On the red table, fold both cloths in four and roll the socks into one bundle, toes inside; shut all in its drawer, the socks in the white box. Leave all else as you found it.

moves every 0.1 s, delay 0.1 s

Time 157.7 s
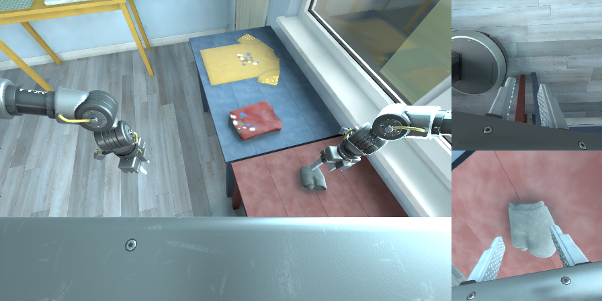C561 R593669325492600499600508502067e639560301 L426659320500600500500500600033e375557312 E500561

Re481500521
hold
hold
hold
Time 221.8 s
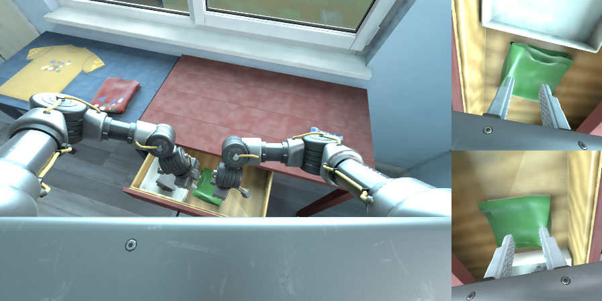C561 R497679309484598510473506404036e566606315 L471679316518598501527494596036e403582321 E500561

R513452509496500500500e504439539 L496452514496500502500
R513453509496500500500e506437534 L496453513496500501500
R509469506496500500500e504456521 L497469509497500501500
R503486502
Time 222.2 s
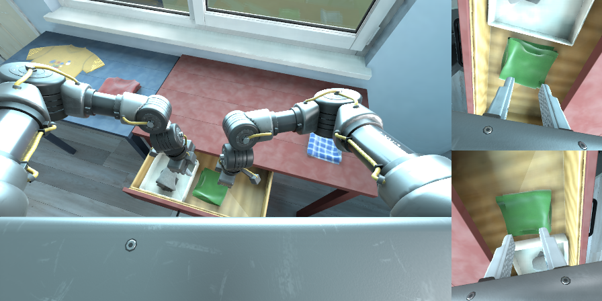C561 R501662313484598506473501404036e568584328 L469662322517599496527499596036e401568326 E500561

L500499500
hold
hold
B500500498
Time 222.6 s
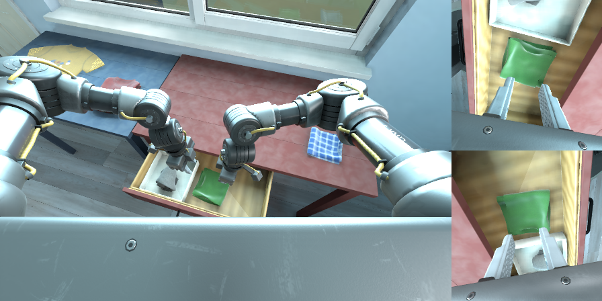C561 R501661313484599505473500404036e568583328 L469661322516599496527500596036e402568326 E500561

B502500490
B504500477
B505500464
R502501501 B506500454
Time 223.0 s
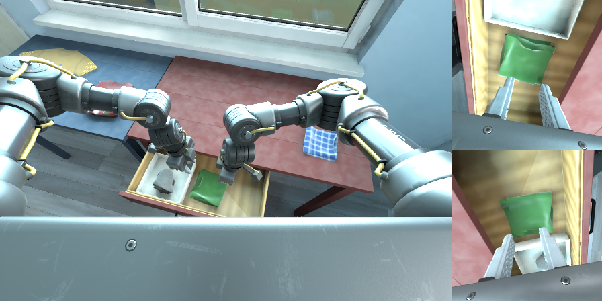C561 R501661313484599505473500404036e567583329 L469661322516599496527500596036e400568324 E500561

L502500500 B508500445
R502500500 B510499436
L501500500 B510499430
L501500501500501500500 B511499427
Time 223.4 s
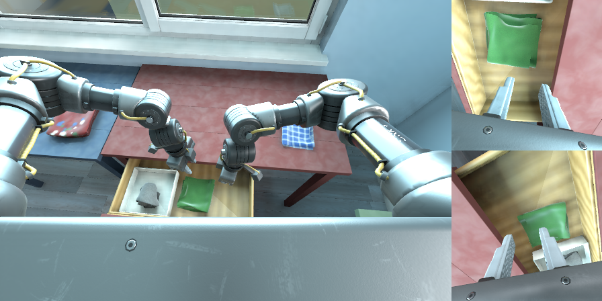C561 R502661313484599504473500404036e566583329 L469661322516599496527500596036e399568322 E500561

B511499425
B511499425
B511499429
B510499432
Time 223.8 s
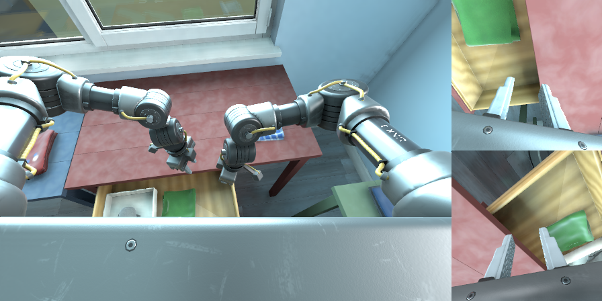C561 R501661313484599504473500404036e569583328 L469661322516599496528500596036e402568326 E500561

B509499438
B508499448
B507500458
B504500470
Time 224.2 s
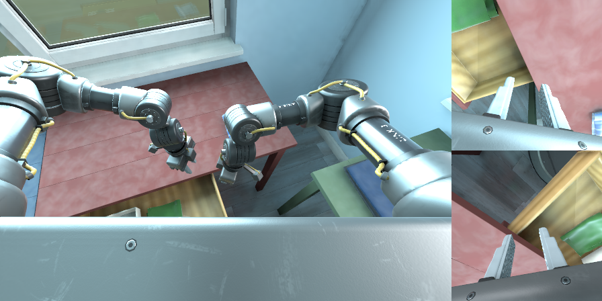C561 R501661313484599504473500404036e568583328 L469661322516599496528500596036e402568326 E500561

R498500499 B502500481
L498499499
L498499499500499500500
hold
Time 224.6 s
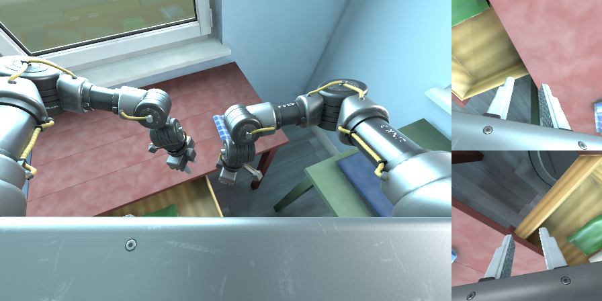C561 R501661313484599505473500404036e568583328 L469661322516599496527500596036e402568326 E500561

hold
hold
R513498524500493500507e516479507 L511498516500493500507
R524495549500486500514e532471508 L522495532500486500514
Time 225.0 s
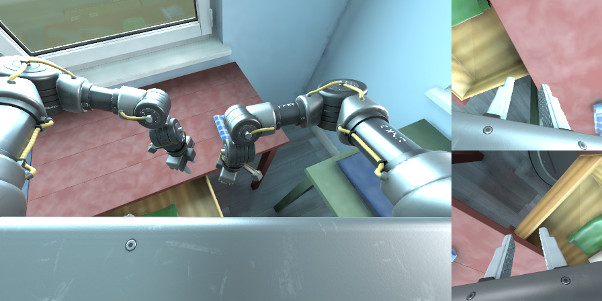C561 R505661319484599504479501402036e571580330 L472661327517599497521500598043e404568327 E500561

R531493563500484500500e537474505 L528494541500484500500
R532494562500483501519e531480502 L529494541500484500508
R531494563500483501500e523480502 L528494541500483500500
R530493562500483500507e512480503 L527494540500483500507
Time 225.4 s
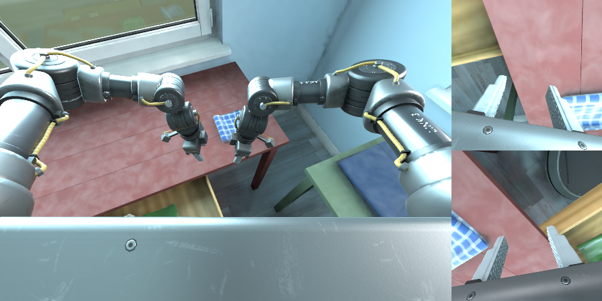C561 R515659342483599500500500400058e583570331 L481658341517599500500500600058e414566330 E500561

R529493560500483500500e504481503 L526494539501483500500
R529494560501483500508e494482505 L526494539501483500507
R530495562501483500500e482483506 L528494541501483500500
R528495557501484500500 L526495537500484500500
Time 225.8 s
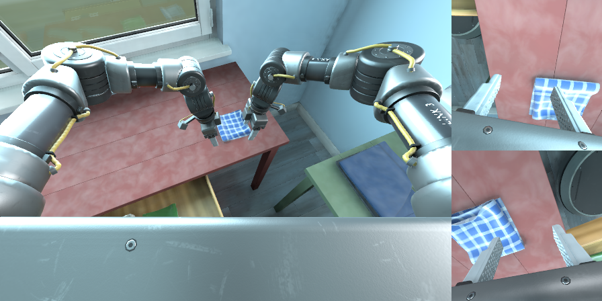C561 R527656367484599495524499403073e580563333 L493656358516599504476500597072e429565333 E500561

R519495537501490500500 L516496524500490500500
R507498514 L505498509
hold
hold
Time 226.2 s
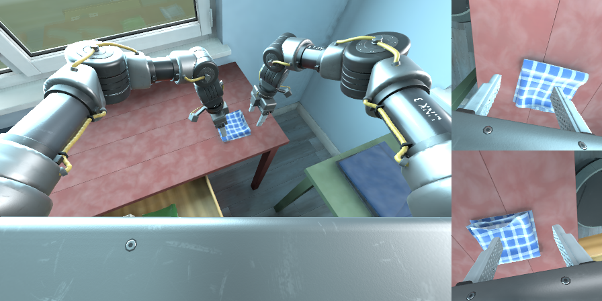C561 R532655376484598494533500406073e575561334 L497655364516599505467501594072e436565333 E500561

hold
hold
hold
L500501500
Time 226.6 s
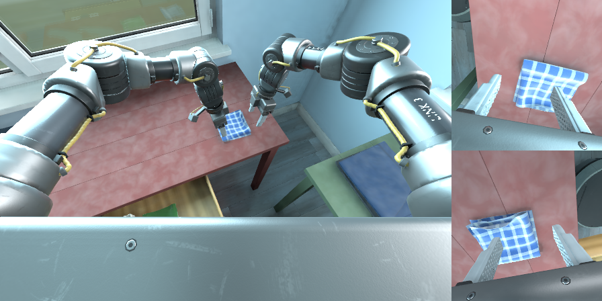C561 R532656376484599494533500405073e575561334 L497655364516599505467500595072e436565333 E500561

hold
L500500500
R501500500
hold
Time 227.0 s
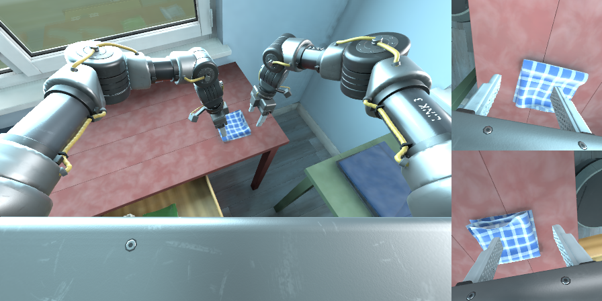C561 R532656376484599495533500405073e575561334 L497656364516599505467500595072e436565333 E500561

hold
R491520492497500498500 L510520499497500500500
R483539485493500496500 L519539498493500499500
R480548483492500495500 L522548497492500499500
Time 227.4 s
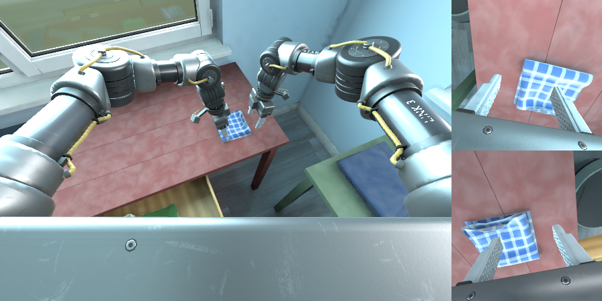C561 R528666373487598488532493406073e567567333 L502666364517599499467507594072e443570332 E500561

R484544488494500496500 L518544499493500499500
R490536492497500497500 L511535498
R496525496 L505525498
R499513499 L500514499
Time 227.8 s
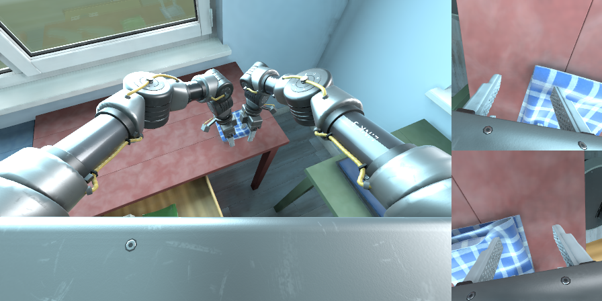C561 R525679369491598484532488406073e547580327 L506678363517598494468512594072e459580326 E500561

R500506498 L501506498500500500500
R505504488 L505502489
R510503477499498500500 L510502478500499500500
R514503470 L513502471500498500500
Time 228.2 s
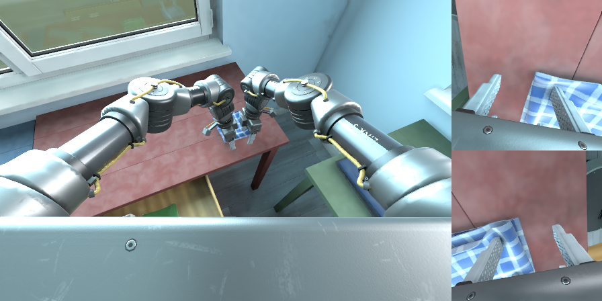C561 R527679366491599486533489406073e558579329 L508680359517598495467511594072e457582327 E500561

R514502467498497500500 L514501467499498500500
R514502467 L514501467498498500500e492505499
R514502467498498500500 L513501467499497500500e495503500
R514502467498498500500 L513501467e495506498
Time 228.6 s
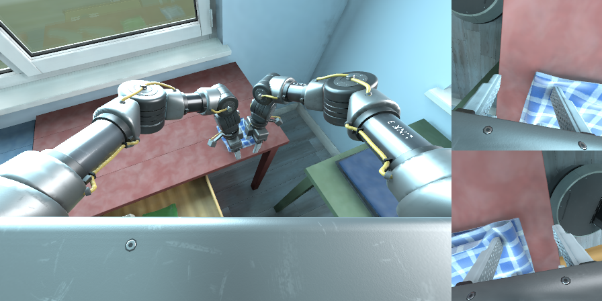C561 R532679354491599486536490407073e577579329 L513679346517598496464510593072e452583327 E500561

R514502468498497500500e529500495 L514501467499498499500e498508497
R515502467e526500495 L514501467498498499500
R515502469499498500500 L513501468499498500500
R510500479507498504500 L509499479508498503500
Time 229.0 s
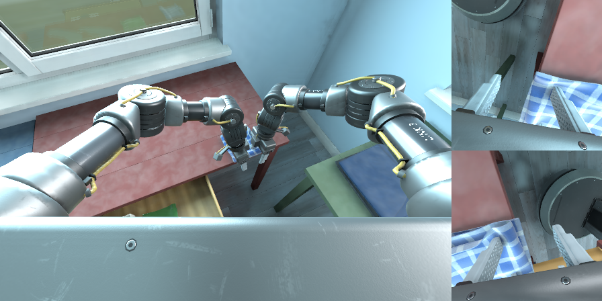C561 R538679340491599487539491408073e589580327 L519679332517599497461509592072e452586325 E500561

R503498494517499510500 L503497493520499506500
R498496504523500513500 L499496504526500509500
R496497508526500514500 L497498508528500510500
R495500510528500514500 L496502510528500511500
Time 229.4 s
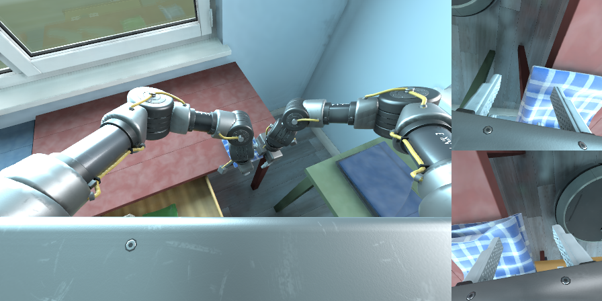C561 R537679341475596514539523411073e607583318 L518679333506596528461476589072e459587323 E500561

R495503512528500513500 L495505511528500512500
R495504513529500512500e529529463 L495505513529500512500
R496504512528501512500e520531464 L495505512528500511500e533528469
R499501509520501509500 L497503507519500508500e519525475
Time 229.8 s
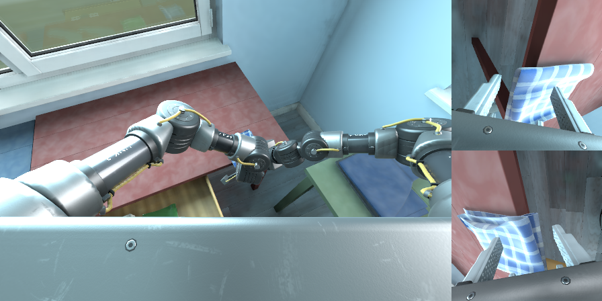C561 R534681345460578548532561427073e619594304 L516680338492577563468438572072e474594314 E500561

R501499505510501504500 L498501502508500504500e507513487
hold
hold
hold
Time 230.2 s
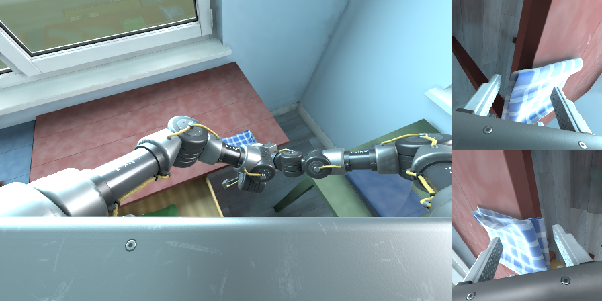C561 R535681347458572555529568433073e620597301 L516681339489572568471432567072e476597311 E500561

hold
hold
hold
R499499500 L499500500
